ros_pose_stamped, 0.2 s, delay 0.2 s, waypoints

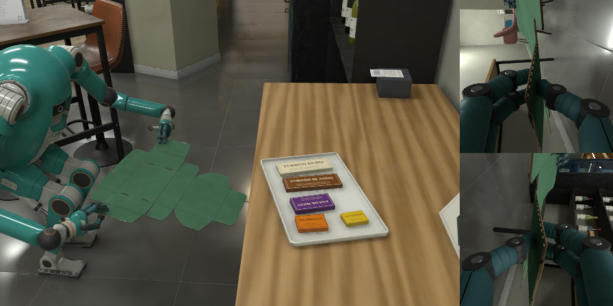R 368 -261 480, 42 89 -18, 2 19 98, 0, tips 0 -7 142, 12 9 145, -12 7 145. L 464 251 481, 10 -98 -18, 4 19 -98, 0, tips 0 6 142, 12 -9 146, -12 -7 145. Base. Camera 1006 -1540 1487, -11 86 -50, 99 11 -3
right_pose: {position: {x: 0.3680, y: -0.2607, z: 0.4800}, orientation: {x: 0.144, y: 0.754, z: 0.621, w: 0.160}}
right_gripper: {position: 0.0000}
right_thumb: {thumb_x: 0.0000, thumb_y: -0.0066, thumb_z: 0.1422}
right_index: {index_x: 0.0115, index_y: 0.0090, index_z: 0.1453}
right_middle: {middle_x: -0.0115, middle_y: 0.0066, middle_z: 0.1451}
left_pose: {position: {x: 0.4645, y: 0.2508, z: 0.4815}, orientation: {x: -0.016, y: 0.769, z: -0.636, w: 0.052}}
left_gripper: {position: 0.0000}
left_thumb: {thumb_x: 0.0000, thumb_y: 0.0059, thumb_z: 0.1423}
left_index: {index_x: 0.0115, index_y: -0.0095, index_z: 0.1456}
left_middle: {middle_x: -0.0115, middle_y: -0.0072, middle_z: 0.1452}
base: {forward: 0.0000, left: 0.0000, turn_left: 0.000}

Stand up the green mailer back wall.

right_pose: {position: {x: 0.3684, y: -0.2603, z: 0.5170}, orientation: {x: 0.146, y: 0.757, z: 0.618, w: 0.158}}
right_thumb: {thumb_x: 0.0000, thumb_y: 0.0076, thumb_z: 0.1338}
right_index: {index_x: 0.0115, index_y: -0.0108, index_z: 0.1344}
right_middle: {middle_x: -0.0115, middle_y: -0.0034, middle_z: 0.1406}
left_pose: {position: {x: 0.4638, y: 0.2505, z: 0.5185}, orientation: {x: -0.016, y: 0.771, z: -0.635, w: 0.051}}
left_thumb: {thumb_x: 0.0000, thumb_y: -0.0085, thumb_z: 0.1345}
left_index: {index_x: 0.0115, index_y: 0.0093, index_z: 0.1358}
left_middle: {middle_x: -0.0115, middle_y: 0.0046, middle_z: 0.1397}
base: {forward: 0.0006, left: 0.0002, turn_left: 0.000}
